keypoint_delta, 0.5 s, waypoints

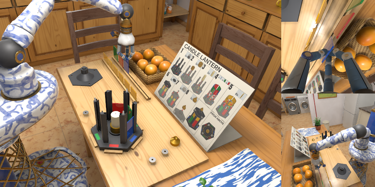R -60 653 1157, 0 100 -1, 89 0 45, 0, tips 0 -10 145, 5 4 145, -4 4 145. Base. Camera 763, 2 61 79, 100 -3 0

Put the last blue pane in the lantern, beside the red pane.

R497403480463500499533500499t500527482i469482471m530481470 B500500500
